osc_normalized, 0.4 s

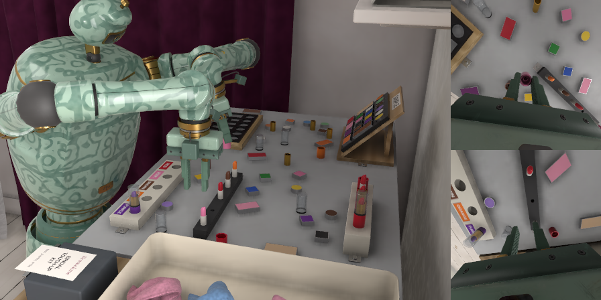R 611 -133 105, 0 0 -100, 93 36 0, 29. L 510 134 108, 17 20 -96, 74 -67 0, 23. Base. Camera 1199 -888 590, -52 76 -39, 83 56 0

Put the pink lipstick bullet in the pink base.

[0.150, -0.090, -0.074, 0.000, 0.000, 0.000, 0.48, -0.278, -0.527, -0.075, -0.002, -0.012, 0.001, 0.68, 0.000, 0.000, 0.000]
